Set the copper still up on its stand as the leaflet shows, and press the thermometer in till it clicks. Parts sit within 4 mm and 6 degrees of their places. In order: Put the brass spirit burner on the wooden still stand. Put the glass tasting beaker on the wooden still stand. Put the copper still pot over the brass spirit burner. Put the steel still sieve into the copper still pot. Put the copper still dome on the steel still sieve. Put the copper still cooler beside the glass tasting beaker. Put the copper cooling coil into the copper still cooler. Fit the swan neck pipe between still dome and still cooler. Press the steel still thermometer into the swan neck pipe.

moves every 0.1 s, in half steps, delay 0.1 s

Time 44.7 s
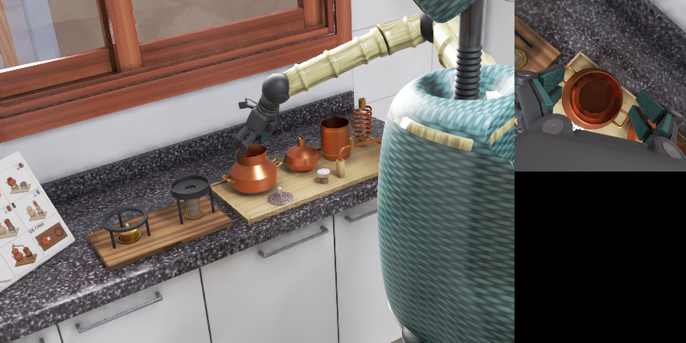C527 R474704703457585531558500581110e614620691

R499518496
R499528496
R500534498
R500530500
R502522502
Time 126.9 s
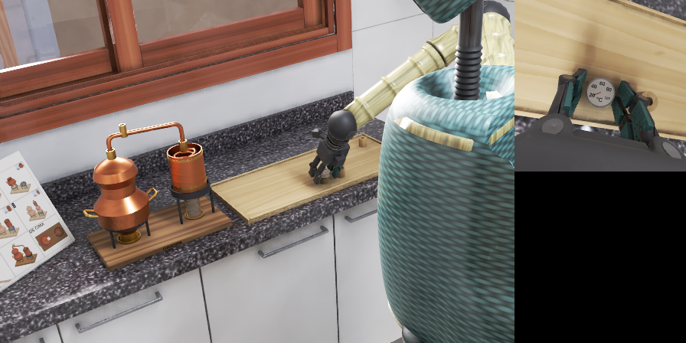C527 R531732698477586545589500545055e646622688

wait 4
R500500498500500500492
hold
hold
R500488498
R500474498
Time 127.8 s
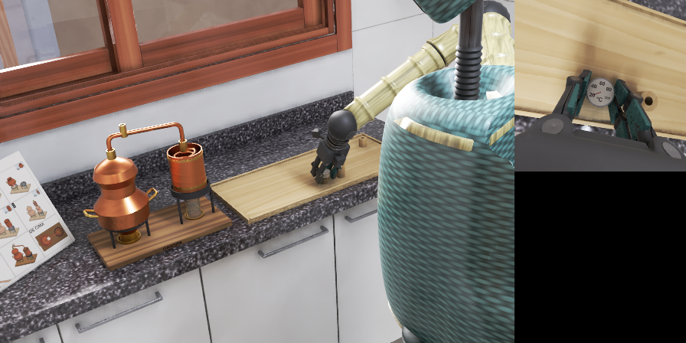C527 R531732698477586545589500545041e647622688

R500458500
R498448498
R486438493
R472432485
R452430475
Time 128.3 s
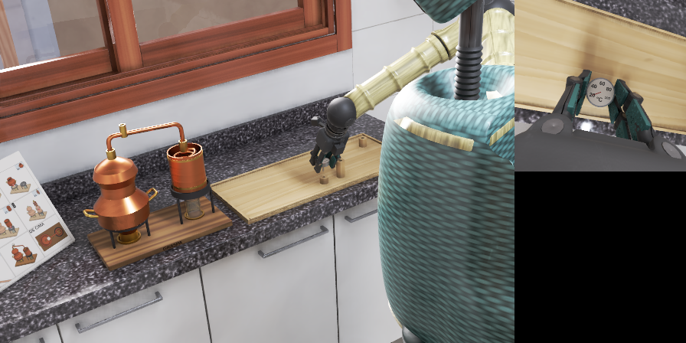C527 R529719697477586545589500545041e649616686

R436428466
R424432460
R422436459
R422440459
R422440459e423458495
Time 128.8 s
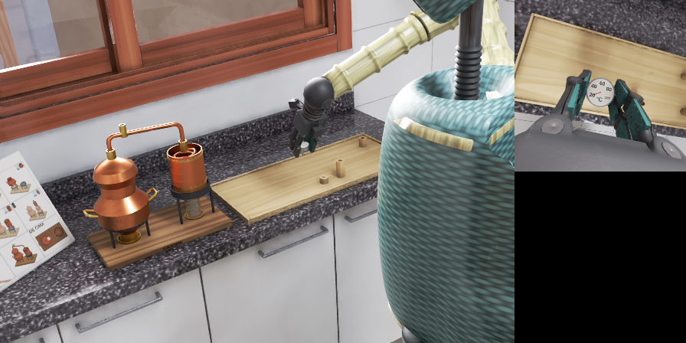C527 R511700688478586546589499545041e629602686

R420442457
R420446457
R418446458
R417446456
R417446456
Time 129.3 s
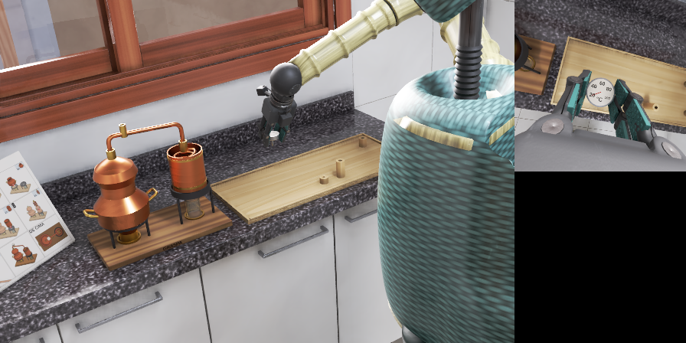C527 R489685676478586546589499545041e606590682

R418448458
R418450458
R417450456498500502500e427478474
R417450456e427482472
R417452456e426480466
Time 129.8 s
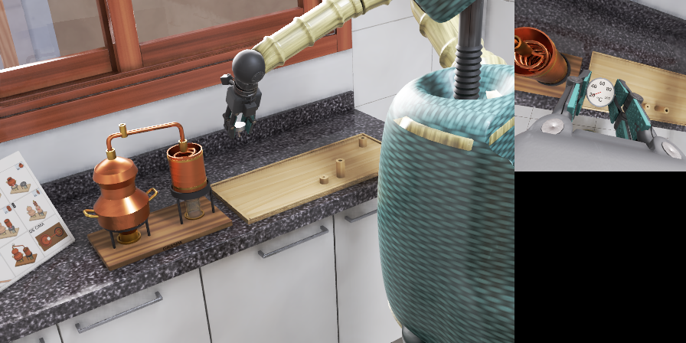C527 R466671664478586545590500544041e585583674

R417452456e425480464
R417450456
R417452456
R417454456
R417456456
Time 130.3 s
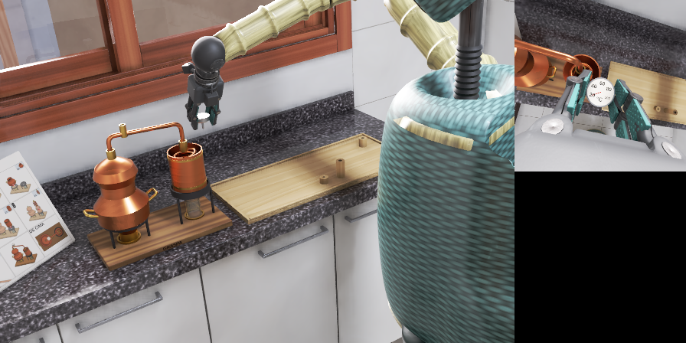C527 R443658652478586545590500545041e564577663

R417454454
R417456454
R415456454
R413460455
R415464456
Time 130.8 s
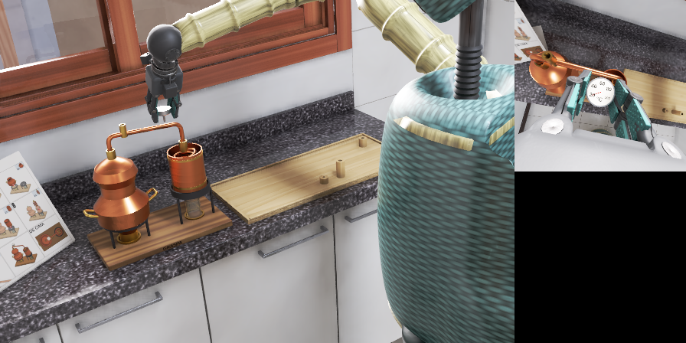C527 R420645640478587545590500544041e543576648

R423472461
R434484465
R456498476
R477508488
R493508497
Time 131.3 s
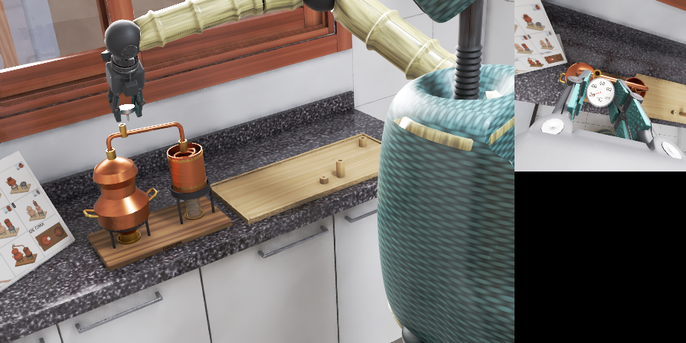C527 R402641631478586545590500545041e530579637

hold
hold
hold
R494500509
R488500521
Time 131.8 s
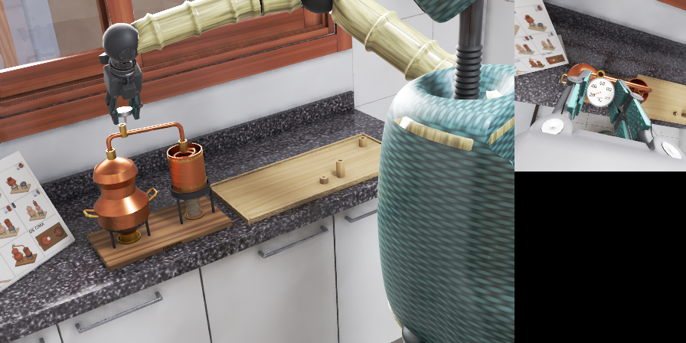C527 R402642631477586545589500545041e530579637

R482502532
R481506535
R483508528
R490510518
R495514507
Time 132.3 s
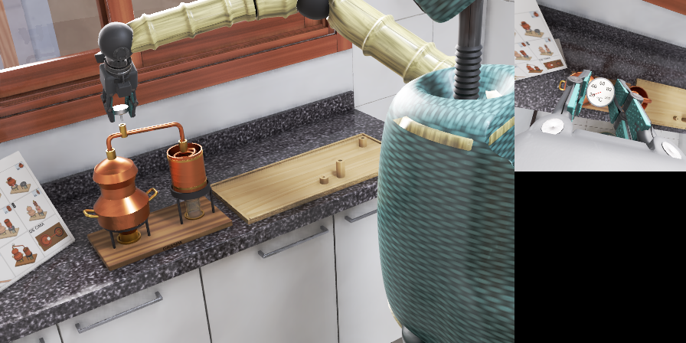C527 R397643639477586545589500545041e527583638

R498518502
R500520500
R502520500
R502520498
R500520498
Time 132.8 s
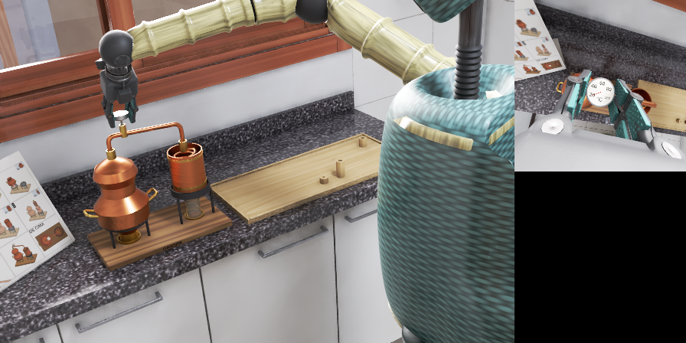C527 R397649640477586545589500545041e527586639

R498518500
R498514502
R498518502
R498522502
hold
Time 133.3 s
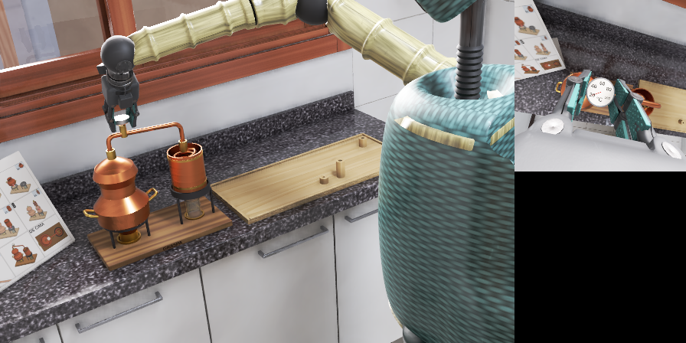C527 R397651640476586546589501545041e526586639

hold
R498516502
R498510502
R498504500
R500500500500500498519
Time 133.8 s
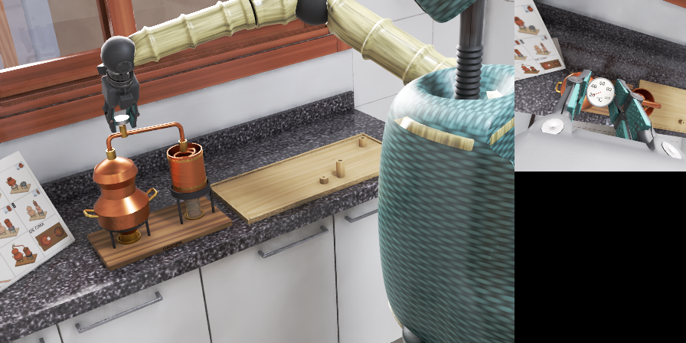C527 R397651640477586546589500545041e526586639

R500500500500500498500
hold
hold
R502496498
R502488498
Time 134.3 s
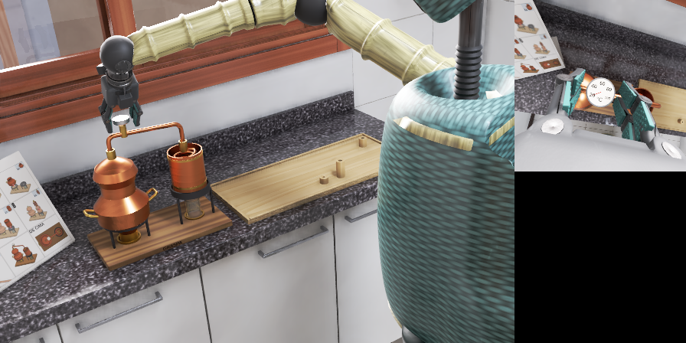C527 R397651640477586545589500545060e526586639

R501474496
R502452491
R507434484
R519432465
R529438443
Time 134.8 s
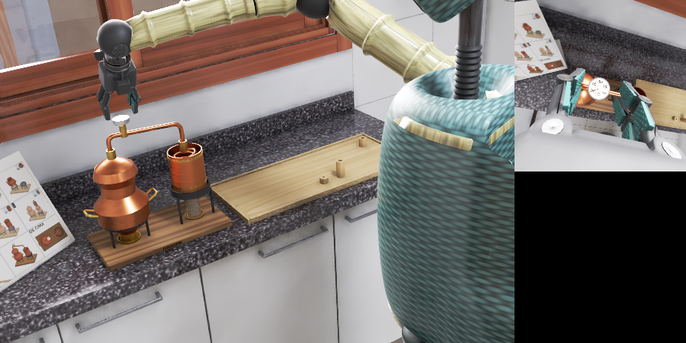C527 R399637636477586545589500545060e529580636

R536452427
R538466419e518466488
R542478414
R542486416
R540488418
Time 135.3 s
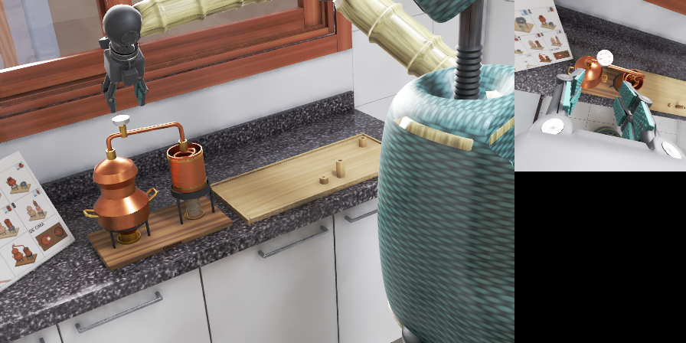C527 R410629614477586546589500545060e534569632

R536490427
R524494448
R514496471
R506500489
hold
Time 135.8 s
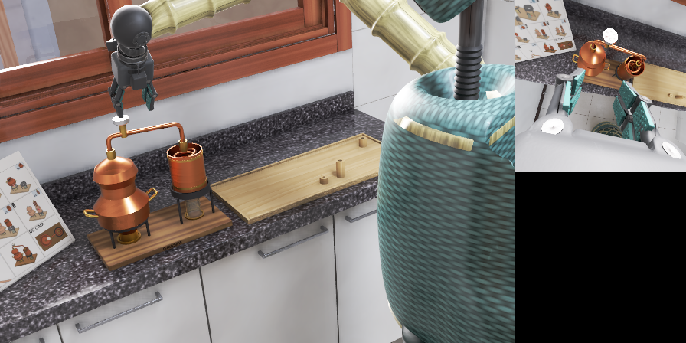C527 R416627602477586546589500545060e536565629

R500500498
hold
hold
hold
hold
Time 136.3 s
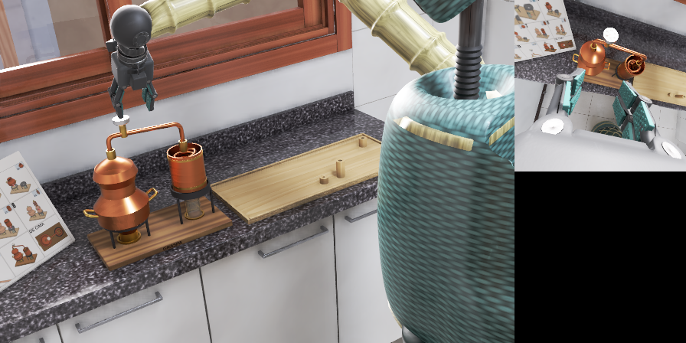C527 R416627602478586546589500545060e535565629

hold
hold
hold
hold
hold
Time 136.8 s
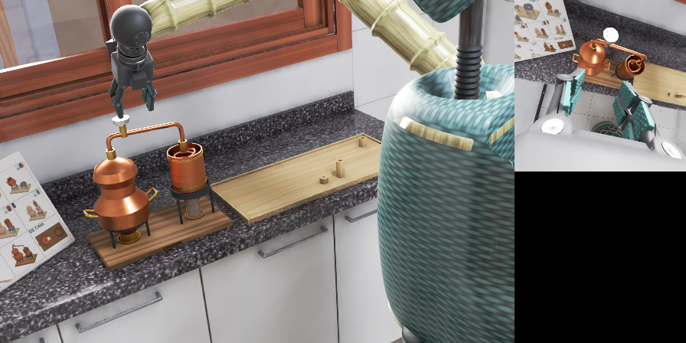C527 R416627602478586546589500545060e535565629

done
